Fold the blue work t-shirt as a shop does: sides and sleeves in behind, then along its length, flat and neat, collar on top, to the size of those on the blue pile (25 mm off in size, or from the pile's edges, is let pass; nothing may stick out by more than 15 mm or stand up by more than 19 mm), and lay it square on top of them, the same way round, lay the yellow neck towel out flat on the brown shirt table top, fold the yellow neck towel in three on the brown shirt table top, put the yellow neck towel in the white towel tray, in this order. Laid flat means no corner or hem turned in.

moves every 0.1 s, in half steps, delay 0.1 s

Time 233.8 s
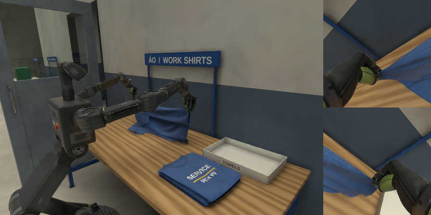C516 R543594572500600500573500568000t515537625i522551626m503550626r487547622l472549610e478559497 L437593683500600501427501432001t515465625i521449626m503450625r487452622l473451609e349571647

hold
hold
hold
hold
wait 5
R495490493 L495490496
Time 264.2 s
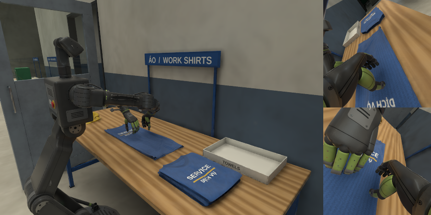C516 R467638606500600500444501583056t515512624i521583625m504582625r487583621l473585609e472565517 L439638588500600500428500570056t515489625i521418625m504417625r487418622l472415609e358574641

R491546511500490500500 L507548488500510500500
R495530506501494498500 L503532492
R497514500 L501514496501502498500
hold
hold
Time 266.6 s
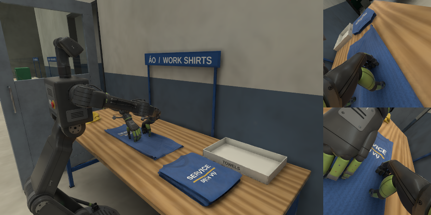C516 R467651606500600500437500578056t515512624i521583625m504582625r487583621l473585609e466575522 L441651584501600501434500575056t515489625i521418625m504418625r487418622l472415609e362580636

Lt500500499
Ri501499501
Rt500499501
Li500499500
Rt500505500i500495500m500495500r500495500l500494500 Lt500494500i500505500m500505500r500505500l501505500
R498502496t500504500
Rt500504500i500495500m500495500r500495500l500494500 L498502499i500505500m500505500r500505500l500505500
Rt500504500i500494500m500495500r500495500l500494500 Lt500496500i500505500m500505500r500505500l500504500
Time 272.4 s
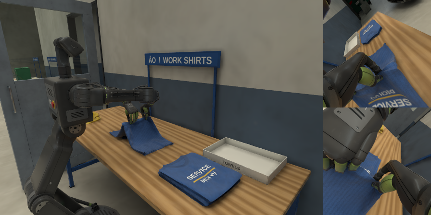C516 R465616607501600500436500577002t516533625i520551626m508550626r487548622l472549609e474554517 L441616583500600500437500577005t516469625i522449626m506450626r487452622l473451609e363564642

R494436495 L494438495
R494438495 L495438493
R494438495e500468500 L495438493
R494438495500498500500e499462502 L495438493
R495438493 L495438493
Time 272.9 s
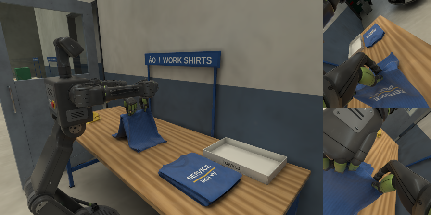C516 R464600606501600500436500577002t516533625i520551626m508550626r487548622l472549609e475546515 L440600581500600501436500577005t516469625i522449626m506450626r487452622l473451609e363556643

R493438492 L493438492
R491438493 L492438491
R491438493 L491438493e504466501
R491438493e498484503 L491438493499498502500e503464500
R491438493e494470501 L492438491e504466498
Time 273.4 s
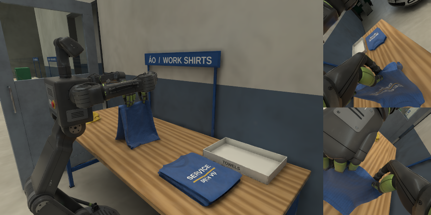C516 R462583604501600500435500576002t516533625i520551626m508550626r487548622l472549609e475537513 L438583580500600501436500577005t516469625i522449626m506450626r487452622l473451609e364548643

R492438491e494464498 L490438490
R490438490e494466498 L490436490
R490440490e493472502 L490440490
R489444491e493476502 L490444490
R489448491e493478505 L489450491
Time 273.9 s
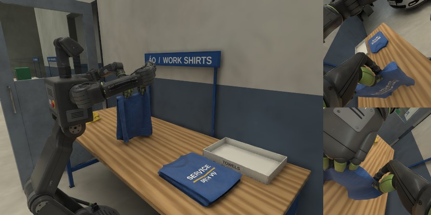C516 R460567603501600501435500576002t516533625i520551626m508550626r487548622l472549609e474528512 L436567578500600500435500576005t516469625i522449626m506450626r487452622l473451609e364538643

R492458494e493480505 L491458493
R494468495500498500500 L492468494
R495476496 L495476496
R495484496 L497484498
hold
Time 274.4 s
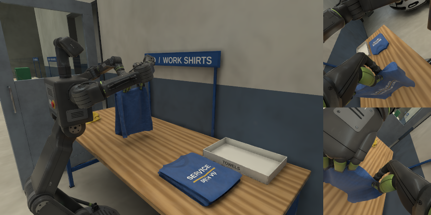C516 R459558602500600501435500576002t516533625i520551626m508550626r487548622l472549609e473524512 L435559577500600500435500576005t516469625i522449626m506450626r487452622l473451609e365533642

hold
hold
hold
hold
R498498496
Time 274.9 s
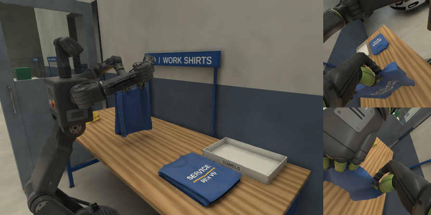C516 R459558601500600500435500576002t516533625i520551626m508550626r487548622l472549609e473523511 L435558577500600500435500576005t516469625i522449626m506450626r487452622l473451609e365533641

hold
hold
hold
hold
hold
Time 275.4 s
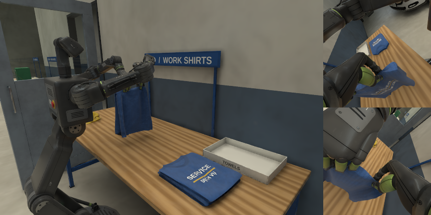C516 R459558601500600500435500576002t516533625i520551626m508550626r487548622l472549609e473523511 L435558577500600500435500576005t516469625i522449626m506450626r487452622l473451609e365533641

hold
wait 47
B500497500
B500489500
B500478500
B500468500
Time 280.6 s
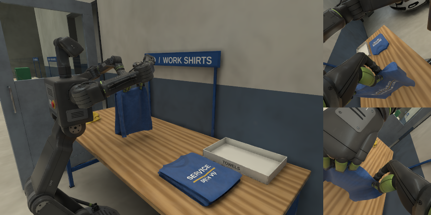C516 R459558601501600500435500576002t516533625i520551626m508550626r487548622l472549609e474523510 L435558576500600500435500576005t516469625i522449626m506450626r487452622l473451609e366533640

L507498485 B500460500
B500452500
B500446500
B500443500
B500441500
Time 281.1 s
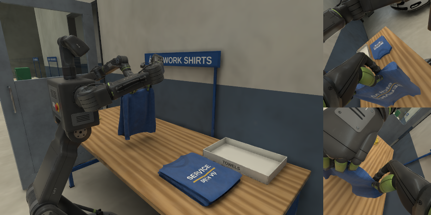C516 R474558582500600500435500576002t516533625i520551626m508550626r487548622l472549609e489523492 L450558557500600500435500576005t516469625i522449626m506450626r487452622l473451609e381533622

B500439500
B500440500
B500443500
B500448500
B500454500
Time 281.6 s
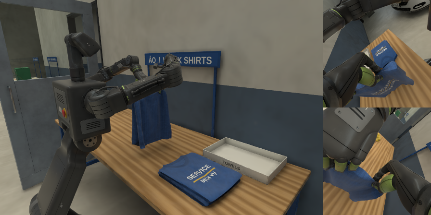C516 R495558556500600501435500576002t516533625i520551626m508550626r487548622l472549609e509523467 L471558532500600500435499576005t516469625i522449626m506450626r487452622l473451609e400533597

B500462500
R491496505498500499500 B500470500
B500480500
B500490500
R495498503
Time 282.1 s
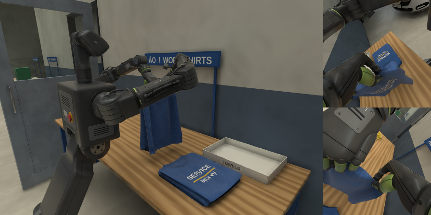C516 R507558541500600500435500576002t516533625i520551626m508550626r487548622l472549609e520523452 L483558517499600501435499576005t516469625i522449626m506450626r487452622l473451609e412533582

hold
hold
hold
hold
hold
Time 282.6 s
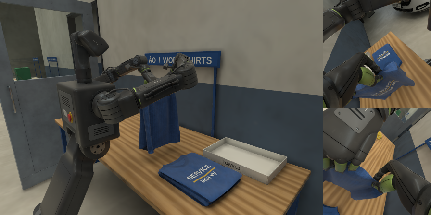C516 R506558542501600500435500576002t516533625i520551626m508550626r487548622l472549609e521523452 L482558517500600500435500576005t516469625i522449626m506450626r487452622l473451609e413533581

hold
hold
hold
hold
hold
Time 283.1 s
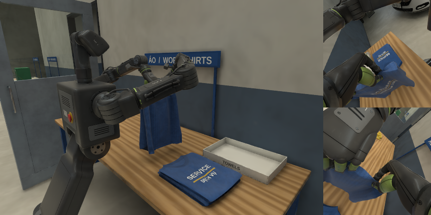C516 R507558541501600500435500576002t516533625i520551626m508550626r487548622l472549609e521523451 L483558517500600500435500576005t516469625i522449626m506450626r487452622l473451609e413533581

L498498499
hold
hold
hold
hold
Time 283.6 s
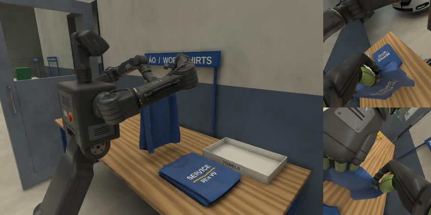C516 R507558541501600500435500576002t516533625i520551626m508550626r487548622l472549609e521523451 L483558517500600500435500576005t516469625i522449626m506450626r487452622l473451609e413533581

hold
hold
hold
hold
hold
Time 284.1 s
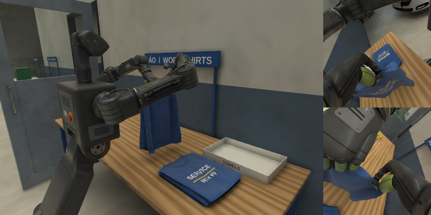C516 R507558541501600500435500576002t516533625i520551626m508550626r487548622l472549609e521523451 L483558517500600500435500576005t516469625i522449626m506450626r487452622l473451609e413533581

hold
hold
hold
hold
hold
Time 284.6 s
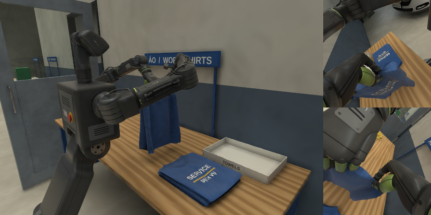C516 R507558541501600500435500576002t516533625i520551626m508550626r487548622l472549609e521523451 L483558517500600500435500576005t516469625i522449626m506450626r487452622l473451609e413533581

hold
hold
hold
hold
hold
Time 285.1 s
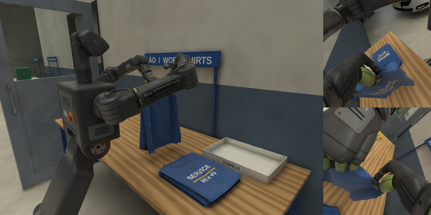C516 R507558541501600500435500576002t516533625i520551626m508550626r487548622l472549609e521523451 L483558517500600500435500576005t516469625i522449626m506450626r487452622l473451609e413533581

hold
hold
hold
hold
hold
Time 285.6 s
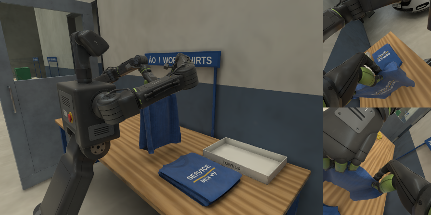C516 R507558541501600500435500576002t516533625i520551626m508550626r487548622l472549609e521523451 L483558517500600500435500576005t516469625i522449626m506450626r487452622l473451609e413533581

hold
hold
hold
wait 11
R501500493 L501500493
R504504488 L504504488
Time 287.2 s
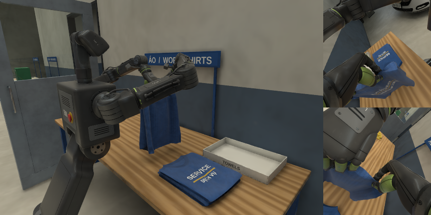C516 R507558541501600500435500576002t516533625i520551626m508550626r487548622l472549609e521523451 L483558517500600500435500576005t516469625i522449626m506450626r487452622l473451609e413533581

R512508482 L511508483
R517510475 L516510477
R521514471 L520514472
R523516467 L520516468
R523518467 L520516468
